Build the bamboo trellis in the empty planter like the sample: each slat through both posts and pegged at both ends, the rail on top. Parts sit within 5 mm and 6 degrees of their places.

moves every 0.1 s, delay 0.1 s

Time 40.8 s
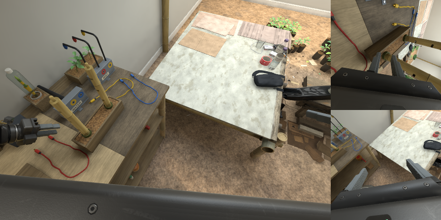C558 R619602318468561572591500541110e657549208 L380661327554571546561430536029e343559256 E505557

hold
B500500503
B500500510
B500500522
R499500501 L499500499 B500500534
B500500544
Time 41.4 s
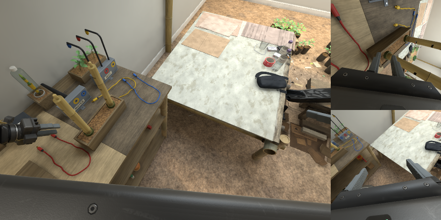C558 R619602318468561572591500541110e657549208 L380661327553571546561430536029e342559256 E505557

B500500553
L499500499 B500500561
R499500500 L499500499 B500500568
L499500499 B500500572
R499499501 B500500575
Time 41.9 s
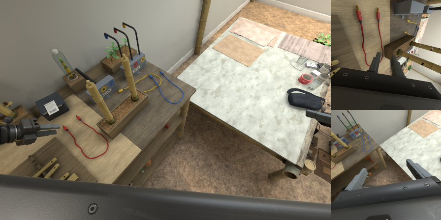C558 R619602318468561572591500541110e657549208 L380661326553571546561430536029e342559256 E505557

B500500577
B500500576
B500500575
B500500570
B500500565
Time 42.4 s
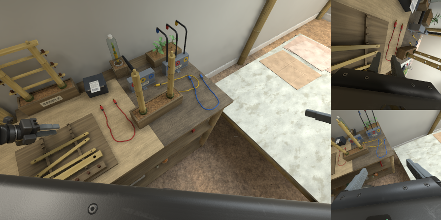C558 R619602319468561572591500541110e658549209 L380661326554571546561430536029e343559256 E505557

R501500499 B500500558
B500500550
B500500540
R501500499 L501500500 B500500530
B500500518
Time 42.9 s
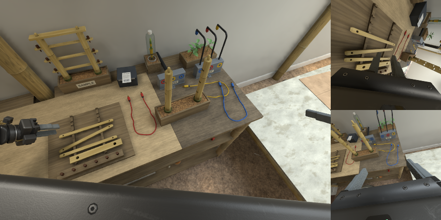C558 R619602318468561572591500541110e658549209 L380661326554570546561430536029e343559256 E505557

R501500499 L502500501 B500500507
R501500499
L501499501
hold
hold
